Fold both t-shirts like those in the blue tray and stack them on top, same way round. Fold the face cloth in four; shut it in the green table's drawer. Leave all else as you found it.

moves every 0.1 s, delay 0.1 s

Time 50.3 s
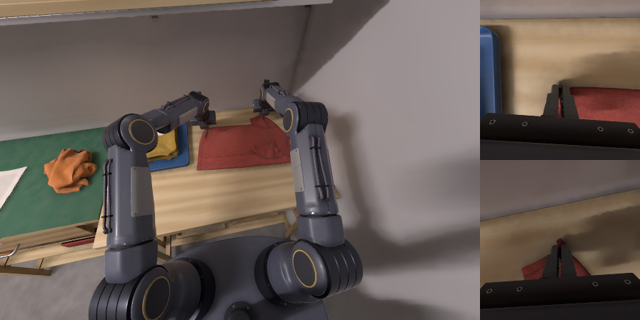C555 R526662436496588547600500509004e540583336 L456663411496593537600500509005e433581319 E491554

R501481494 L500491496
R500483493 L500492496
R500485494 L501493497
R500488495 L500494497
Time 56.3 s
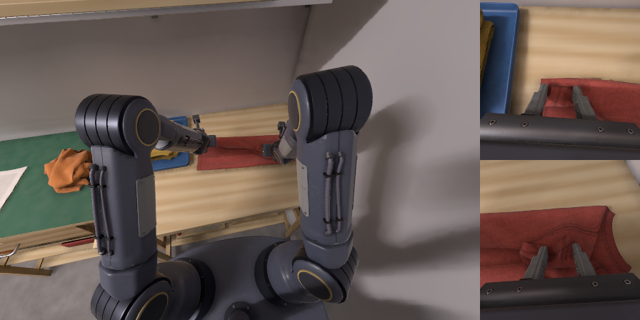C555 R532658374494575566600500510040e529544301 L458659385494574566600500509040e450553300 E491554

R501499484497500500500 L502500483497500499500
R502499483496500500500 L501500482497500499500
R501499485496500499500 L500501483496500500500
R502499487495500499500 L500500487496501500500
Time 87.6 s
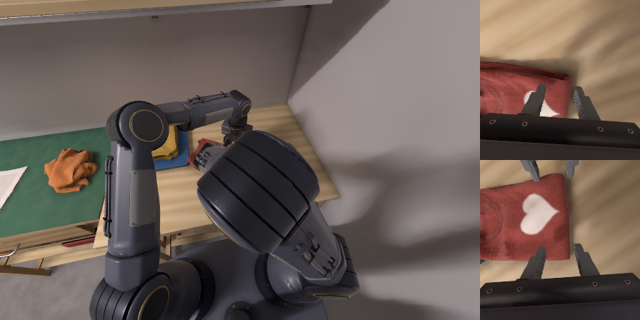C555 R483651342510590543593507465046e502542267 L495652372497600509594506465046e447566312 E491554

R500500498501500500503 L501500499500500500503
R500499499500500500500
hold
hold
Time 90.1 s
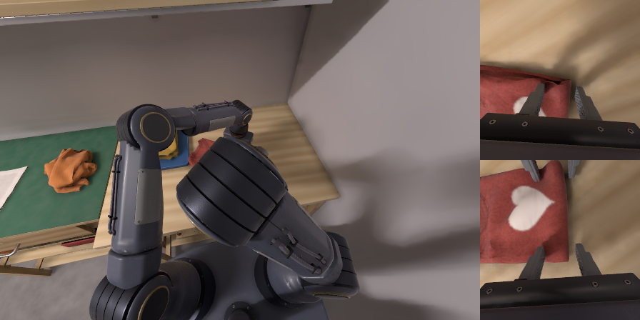C555 R483660341510590543593507465049e496547269 L495661372496600509593507465049e449570314 E491554

R500506499 L500507499
R500505499 L500506499
hold
hold
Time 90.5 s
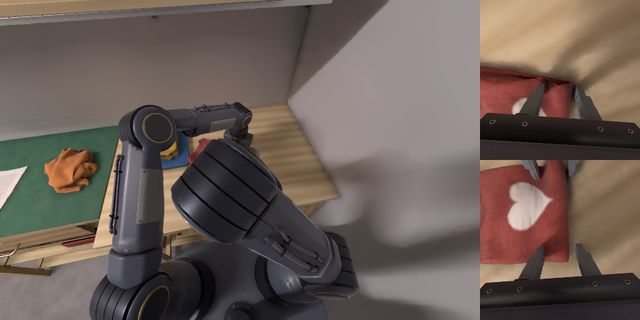C555 R483663341509590543593507465049e494548270 L495663372496599509594507465049e449571315 E491554

hold
R500502499 L500503499
R500503499500500499495 L500503499500501500495
R500503500
R499503500499500500491 L499502500500500499491
R500503500499500499500 L498502500
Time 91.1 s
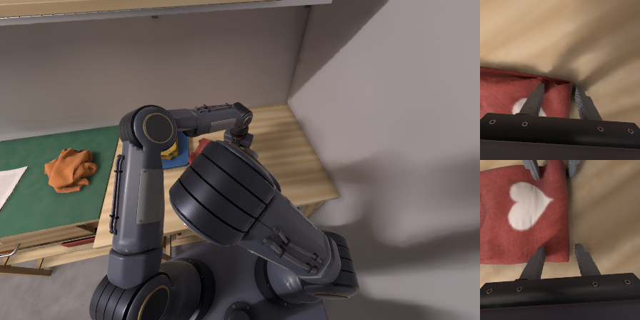C555 R483662342509589544593508465044e493549270 L495663372495599510593508465046e449571315 E491554

R501503499499500499495 L499503500499500499494
R500503499 L498503500
R500503499499500499495 L499503499500500500495
R500503500 L498503499500500500500
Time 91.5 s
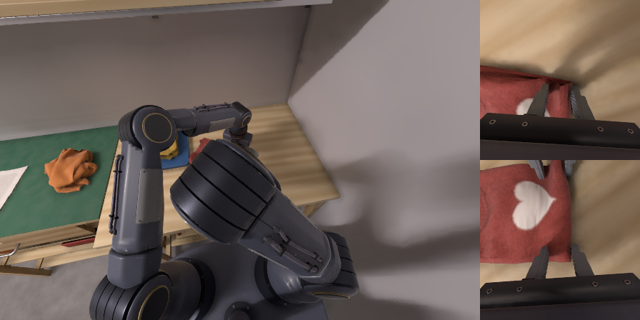C555 R482662342509589544593508465035e493549270 L494663373496599509593507465035e449571315 E491554

R501503500499500499495 L499503499500500499495
R500503500 L499503500
R501503499499500499494 L499503499499500500494
R500503499 L498503500
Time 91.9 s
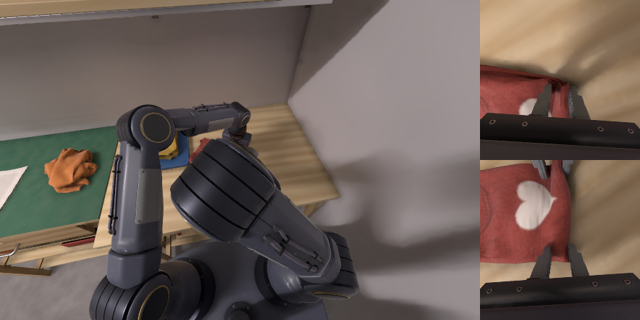C555 R481662342509590544593508465027e493549271 L493663373496599510593507465026e448570315 E491554

R500503500500501499494 L499504499500501500495
L498504500
R500503500499500499494 L498503500500500499493
L498504500
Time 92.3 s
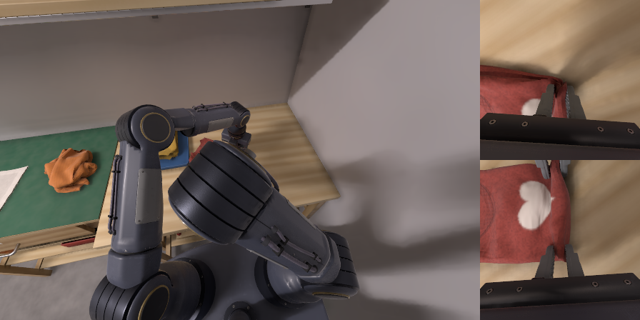C555 R481662343509589544593508465017e493549270 L493662373495599510593508464018e448570315 E491554

R500503500499500499493 L499504500500500500493
R500503500500500499493 L499504500500500500493
R500504500 L498504500500500500495
L498504500500500500495
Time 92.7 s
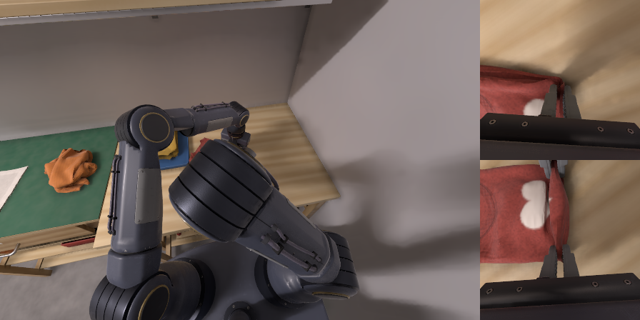C555 R480662343509589544593508465009e492549271 L492662374496599509593507465009e447571315 E491554

hold
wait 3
R502501499499500499500 L500501499499500499500
R503499498498499498500 L500498499
R504495498498499497500 L501495499498499498500
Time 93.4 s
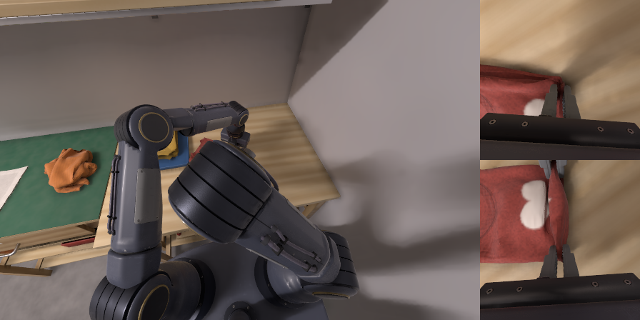C555 R480662343510590543593507465008e492549270 L492662373497600509593506465008e447570315 E491554

R505491498498498497500 L502490499498498497500
R505488497498498496500 L502487498498498496500
R505487497498498496500 L503486498498498496500
R504487497499498496500 L503487498498498496500
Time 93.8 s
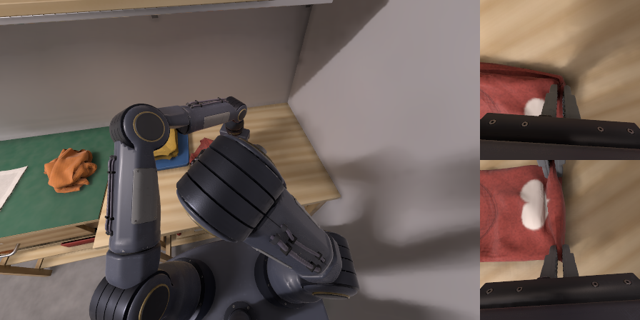C555 R482658342513590541595501467008e495547270 L493658373501600506594501467008e445570314 E491554

R505487498499498496500 L503487499498498497500
R505487498498498496500 L503487498498498496500
R505488498498498497500 L503487498498498496500
R504490497499499497500 L502490499498498497500
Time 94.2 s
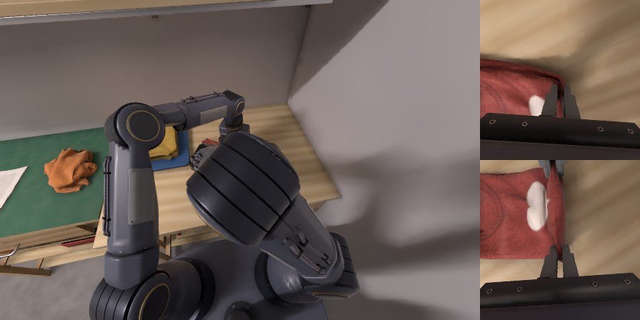C555 R484653341517590539595495470008e499545269 L494653372506600503595496470008e444569314 E491554

R503493498 L502493499
R501496499 L501496499499499499500
R501499499499500499500
hold
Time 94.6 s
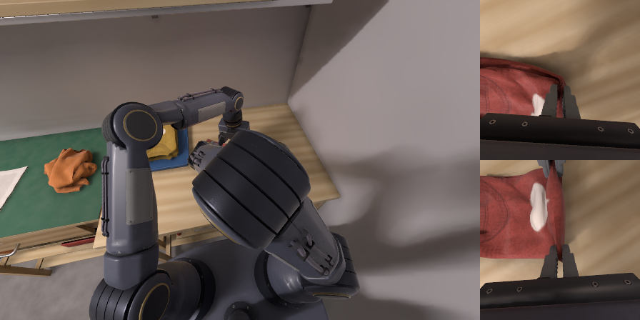C555 R485651341518590539595493471008e500543268 L494651372508600501596493471008e443568313 E491554

hold
R500496498500499500500 L500496498
R500492497500498499500 L500492497500499499500
R501487496500498498500 L500488497499498498500
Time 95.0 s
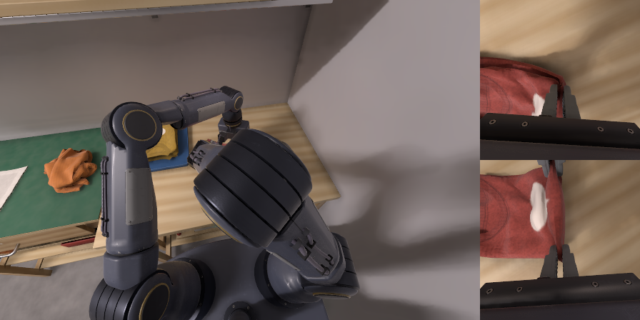C555 R485650340519590538596492472008e501543268 L494650372508600501596493472008e443568313 E491554

R501485496499498497500 L499486497499497497500
R502483496499497497500 L499483497499497497500
R502481494499497496500 L498480495498497496500
R503478493499497496500 L498479494498497496500
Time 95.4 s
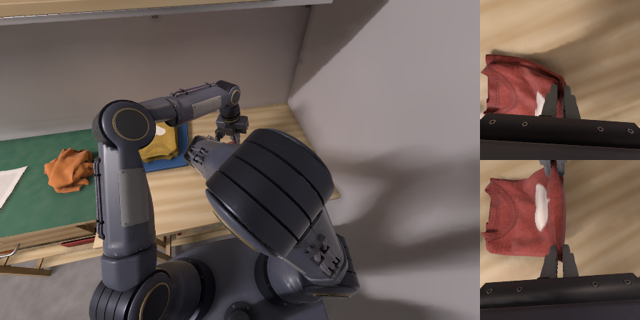C555 R485644339521590538596488476007e504541266 L494644371512599500596488475008e441565311 E491554

R503477493498496495500 L498477494498496495500
R504476492498495495500 L498476493497495495500
R503476492498494494500 L496475493497494495500
R504476491498492494500 L495476493497492495500e486493492
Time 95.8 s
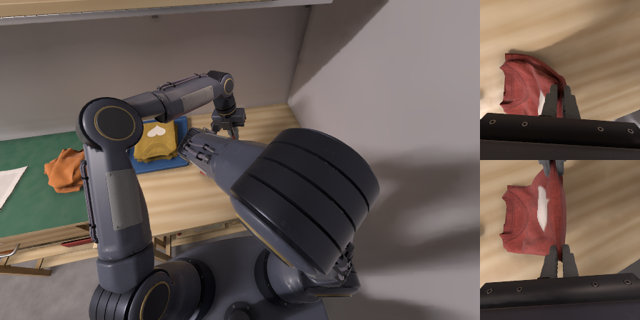C555 R486634336524590537597481482007e510538263 L493635369519598497597481482008e437562308 E491554

R504476490499489494500 L494476492498490494500e484492490
R506476489499488494500 L493476491498488494500
R507476488499487494500 L492476490498488494500
R508478489499487494500 L491478490498488494500
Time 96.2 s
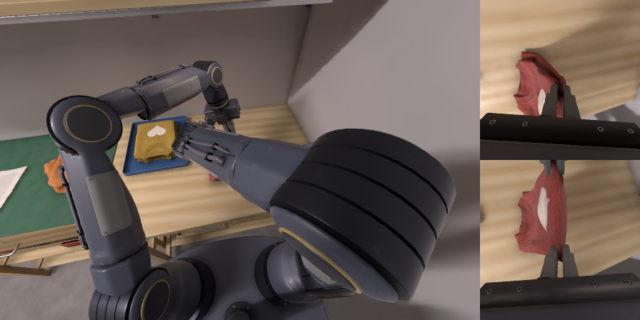C555 R488624333526588540596473497007e518535260 L490625366527596498596473497008e431558304 E491554

R508480490499487494500 L490480490498487494500
R506482491499487493500 L490482489497487494500
R506485492499487494500 L491484489498488494500
R505487494500487494500 L491486490499488494500
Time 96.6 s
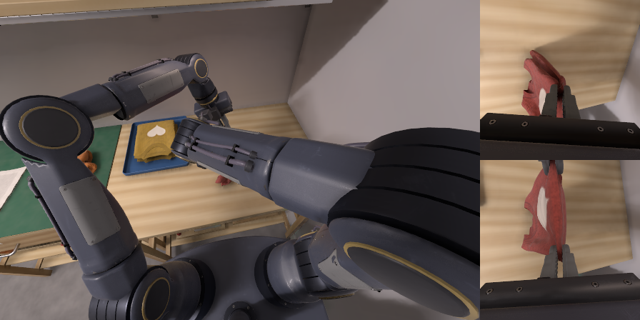C555 R491617329526586543592465516007e528532257 L486617362535594500593465515008e424552296 E491554

R505488495501487495500 L490488490500487495500
R504489496502487496500 L490489489500486495500
R504490496502487496500 L491490489501487496500
R504491496502486496500 L492490489501487496500
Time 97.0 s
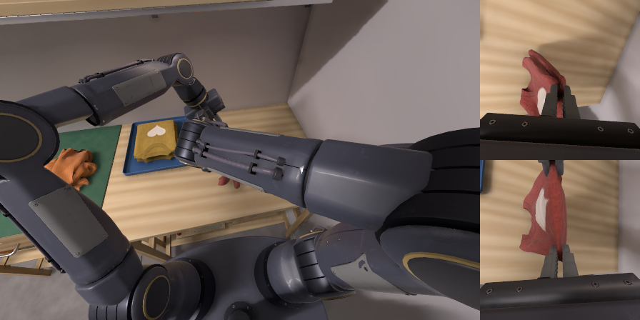C555 R493612328522584549585459532007e536531256 L482612358541591508585459531008e419548287 E491554

R504491497502486496500 L491491489501487496500
R504492497502487496500 L491492489501487495500
R503492497502487496500 L490492488501487495500
R503492497502486496500 L490492488501486496500
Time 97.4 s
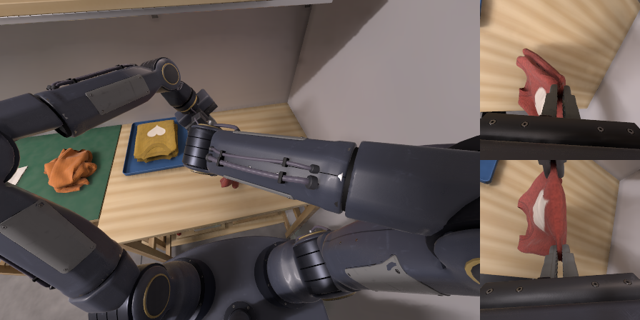C555 R494609327517582555575453547007e545530256 L478609353544588517576453545008e416543277 E491554

R502493498502486496500 L490492489501487496500
R502494499502487496500 L490493489501487496500
R502495499502487496500 L488495489501487496500
R501495499502486496500 L487495489502486496500
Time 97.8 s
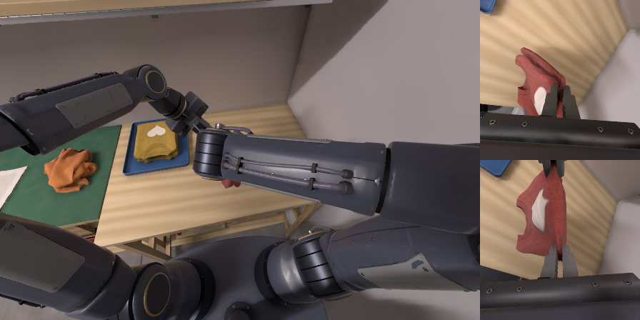C555 R495606326510579560562448558007e553531257 L473606349545585527563448558008e414539266 E491554

R500496499502486496500 L486495489502486496500
R498496499502486497500 L485495489502487496500
R496496500502486498500 L484496490502487497500
R492496502503486499500 L482497490502486498500
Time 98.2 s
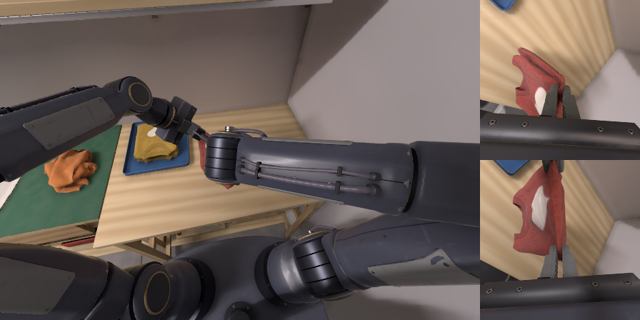C555 R494605326502577563546443568007e560532259 L467604345544582538548443567008e414537254 E491554

R489497504503486499500 L480497489503486498500
R485497504503487499500 L479497489503487498500
R483497505503487499500 L478497489503487499500
R480497506504486499500 L476497489503486499500
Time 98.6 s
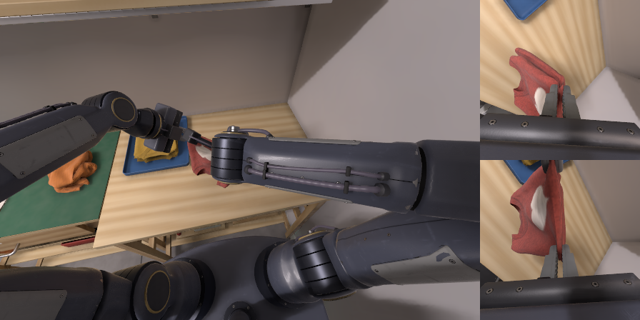C555 R489603328490575566532440573007e562532260 L459604341538579549532439573008e416536242 E491554

R478498507504486499500 L475497489503486498500
R476498507503486499500e486497497 L474497490502486498500
R475497507503486499500e485497497 L473497491502486498500
R475497507503486499500 L472498492503486499500
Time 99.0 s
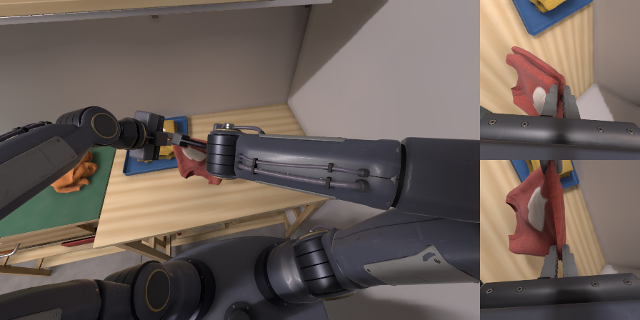C555 R479603332478572566515436575007e558532260 L448603337529576558516436575008e418536230 E491554

R475498507503486499500 L471499493503487499500
R474499507502487500500 L471499494502488499500
R474499506501489500500 L469499495501488499500
R473499506501490500500 L470499496501490500500
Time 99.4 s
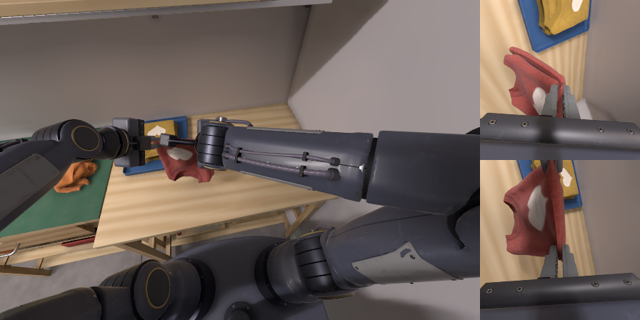C555 R468602335467570563500433575007e551531260 L436602335519573565501433574008e422537222 E491554

R473499505500491501500 L471499496500491500500
R473500505500492501500 L473499497500492500500
R474500505500493500500 L474499497500492500500
R476500504500494500500 L477499497500493500500
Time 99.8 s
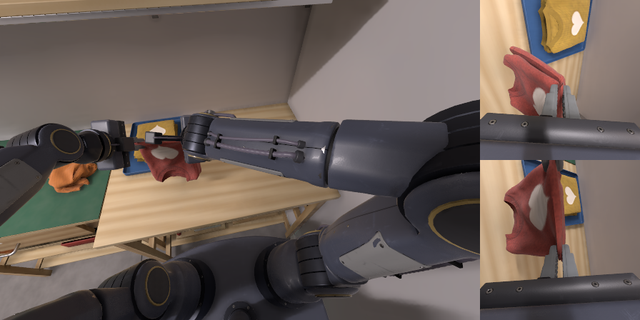C555 R457602337459570559492433574007e543531264 L425602333511573567492433574008e424537219 E491554

R479499504500495500500 L479499497500494500500
R482499503500495500500 L482500497500495501500
R485499502500496500500 L485500498500496501500
R488499502500497501500 L488499498500496500500
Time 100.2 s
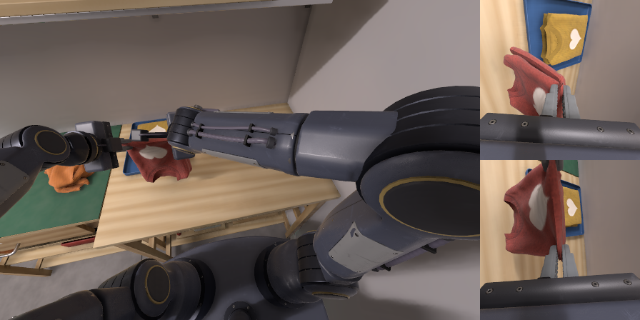C555 R448603339455570555486433573007e537531268 L416602332505573568487433573008e426537219 E491554

R490499501500497501500 L490499498
R495499500
R499499500 L499499499500499500500
hold
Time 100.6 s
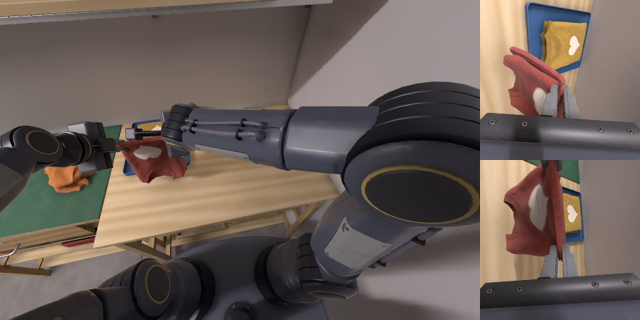C555 R445602339453570554484433573007e534532270 L413603332503573568484433573007e426537219 E491554

hold
hold
hold
R502499499
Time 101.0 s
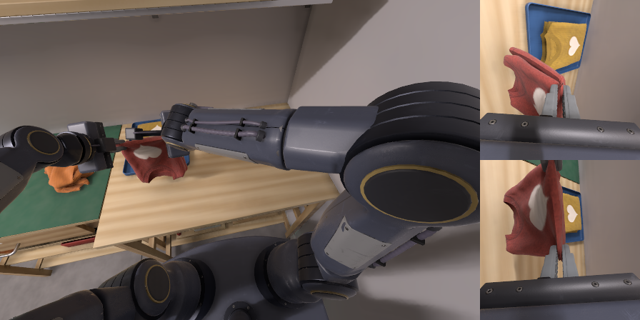C555 R445602339453570554484433573007e534532270 L412602332503573568484433573007e426536219 E491554

hold
R502499499
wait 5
B500504500
B500517500
B500532500
